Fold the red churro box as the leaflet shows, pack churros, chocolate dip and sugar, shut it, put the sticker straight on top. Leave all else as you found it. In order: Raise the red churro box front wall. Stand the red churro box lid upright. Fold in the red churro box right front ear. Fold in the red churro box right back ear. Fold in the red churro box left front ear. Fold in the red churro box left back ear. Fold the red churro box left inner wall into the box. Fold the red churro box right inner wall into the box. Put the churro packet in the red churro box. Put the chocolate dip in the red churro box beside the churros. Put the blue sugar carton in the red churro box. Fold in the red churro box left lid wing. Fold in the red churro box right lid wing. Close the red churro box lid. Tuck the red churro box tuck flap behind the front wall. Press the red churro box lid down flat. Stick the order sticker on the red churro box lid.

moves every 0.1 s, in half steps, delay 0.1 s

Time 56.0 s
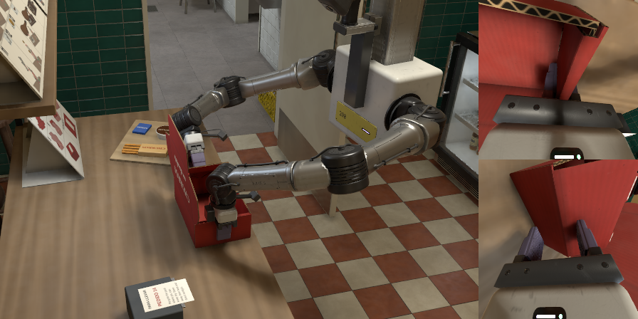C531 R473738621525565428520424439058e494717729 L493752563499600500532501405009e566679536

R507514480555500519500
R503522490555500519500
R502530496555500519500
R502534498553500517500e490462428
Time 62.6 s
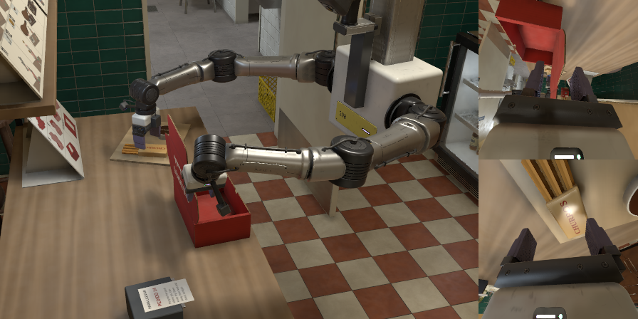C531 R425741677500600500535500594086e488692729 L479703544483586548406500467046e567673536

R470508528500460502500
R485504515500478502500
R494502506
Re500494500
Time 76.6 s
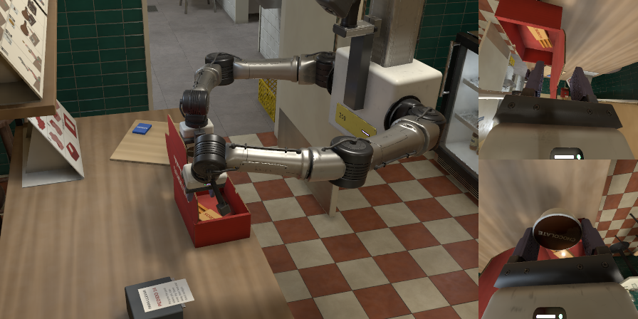C531 R472730633500600500595500532072e486689715 L479703544483586547406500467046e567673536

R528498396
R528498396
R526500394
R526500394
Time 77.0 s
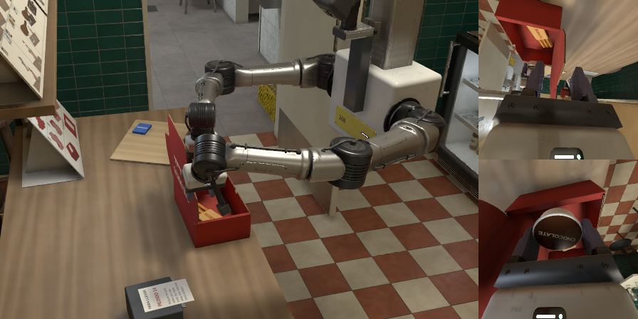C531 R478730610501600500595499532072e487689694 L479703544483586547406500467046e567674536

R526500396e530494394
R526500398e536492400
R523500413e535490414
R516502433
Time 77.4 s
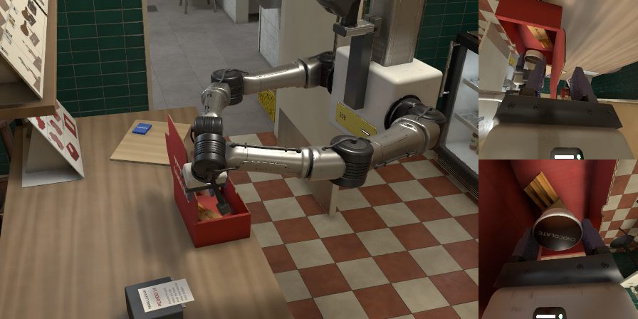C531 R484730588501600500595499532072e493687672 L479703544483586547406500467046e567673536

R508498465
hold
R498500500
hold
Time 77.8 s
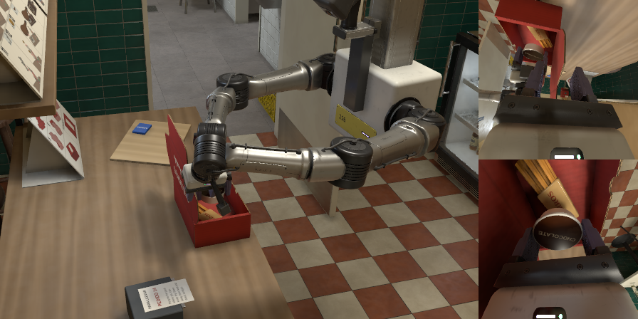C531 R485730582500600500595500532072e498687663 L479703544483586547406500467046e567674536

R502504500
R500528500
R498552500
R500566500
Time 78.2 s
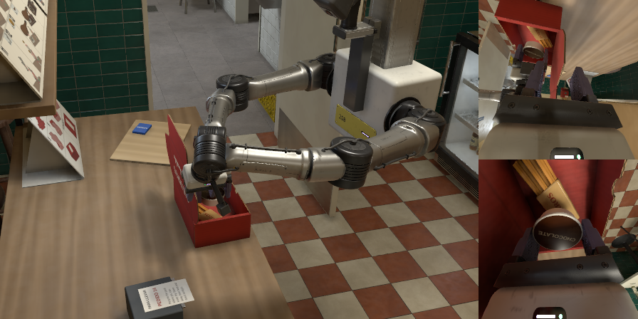C531 R485734582500600500595500532072e498688663 L479703544483586547406500467046e567674536

R502564500
R502554500
R500540500
R500526500
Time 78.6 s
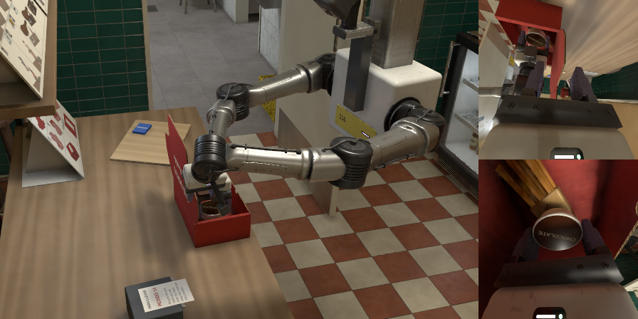C531 R485746582500600500595500532072e498696663 L479703544483586547406500467046e567674536

R500514500
hold
hold
R500500500500500500514
hold
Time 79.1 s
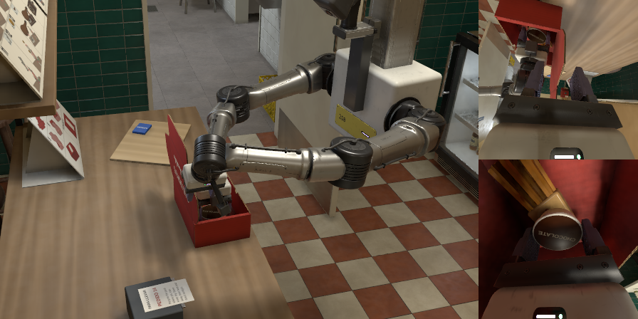C531 R485749582500600500595500532072e498698662 L479703544483586547406500467046e567674536

hold
hold
hold
hold
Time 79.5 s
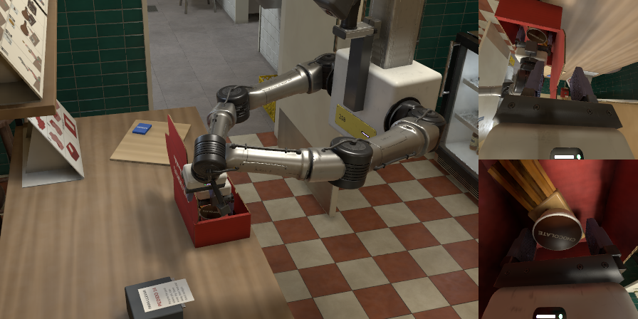C531 R485749582500600500595500532086e498698662 L479703544483586547406500467046e567674536

R500496500
R500472500
R498444502500498500508e494464504
R491424521500496502500e483450523
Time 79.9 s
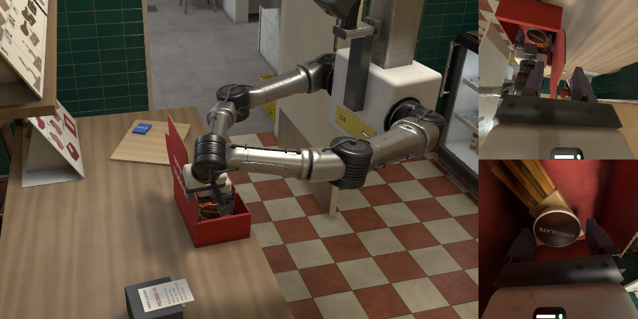C531 R486745582500600500595500532086e498697663 L479703544483586547406500467046e567674536

R487424547500492502500
R478448579502486500500
R474476602502482500500
R470492612502480500500
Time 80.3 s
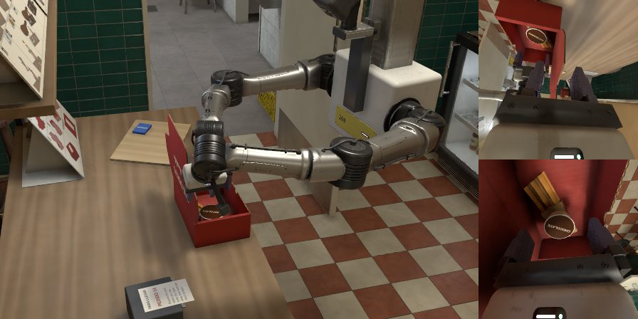C531 R482732594499600500592501540094e493689672 L479703544483586547406500467046e567674536

R470494612500478500500
R468494612502478500500e478492609
R466496612502478500500
R462498612502480500500
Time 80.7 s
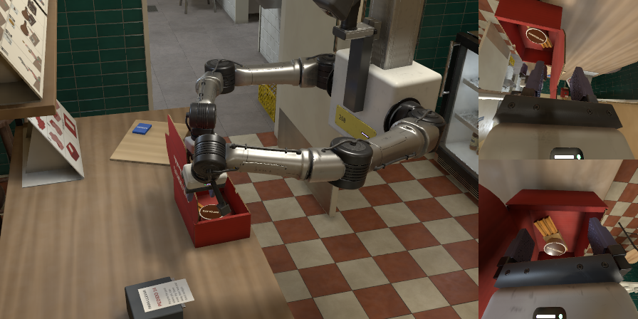C531 R476730617498600501585501553094e487688695 L479703544483586547406500467046e567674536

R458502611502480500500
R452504605502480500500
R448508601502478500500e509502588
R441512597502480500500e510496578
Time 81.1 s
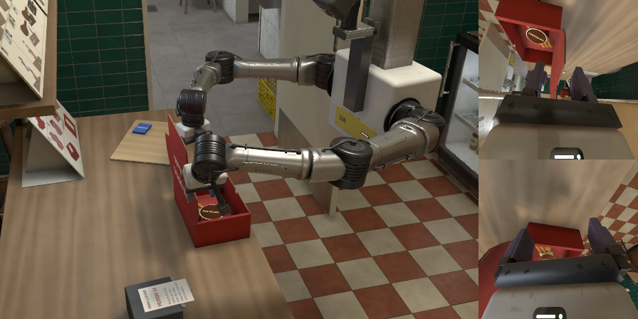C531 R466731640498600501575501566094e486689717 L479703544483586548406500467046e567674536

R439514598500480500500
R437514598500480500500
R437512598500480502500
R437514596502480502500
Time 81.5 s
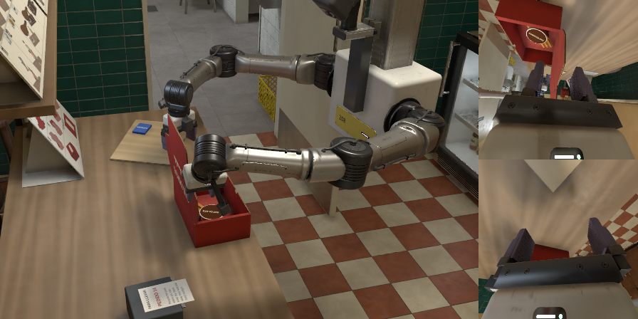C531 R453733661498600501564501576094e489689733 L479703544483586548406500467046e567674536

R439514596502480502500
R439514596502480502500e516500543
R439514596502480502500e516494539
R437514596500478502500
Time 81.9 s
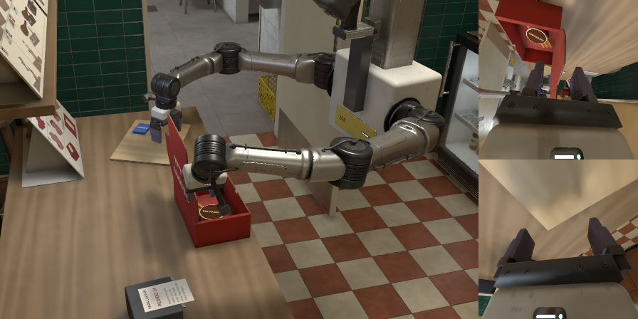C531 R440736681496600502552501585094e492690743 L479703544483586548406500467046e567674536

R437514596500478500500
R439514598502480500500
R439514596502480502500
R437514596500480502500
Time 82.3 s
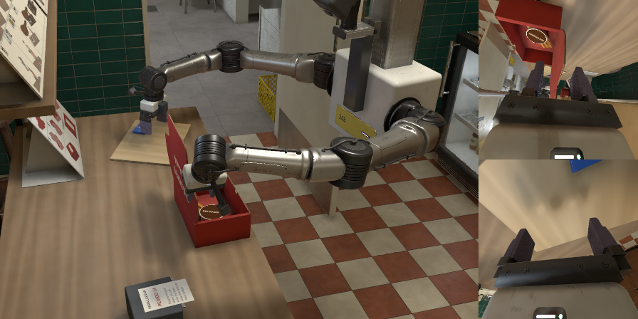C531 R427740702496600501539500592094e495691749 L479703544483586547406500467046e567674536

R439512594500480502500
R448510579502484502500
R461510558502486502500e493496484
R478506531e495498488
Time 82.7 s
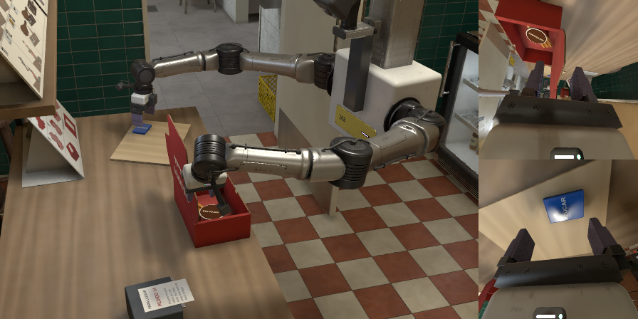C531 R415742721495600501525500597094e494692747 L479703544483586547406500467046e567674536

Re496498494
hold
hold
R500522504
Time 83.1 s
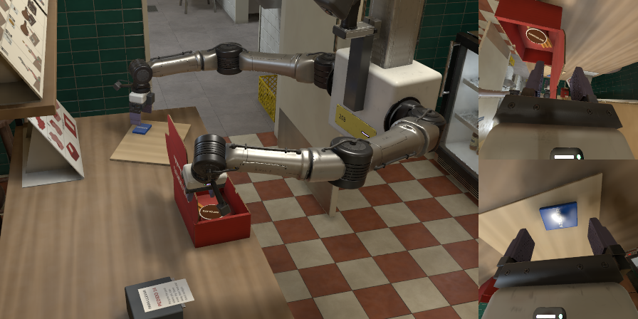C531 R413743723495600501524500597094e494692746 L479703544483586547406500467046e567674536

R498544508
R500556506
R500548500500500500469
R500534498
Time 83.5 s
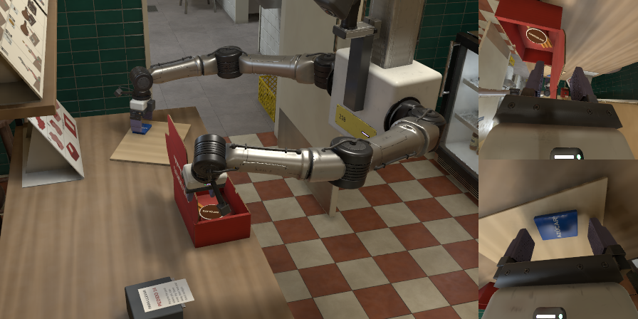C531 R413751724495600501524500597094e494695746 L479703544483586547406500467046e567674536

R500518498
R500508500
hold
hold
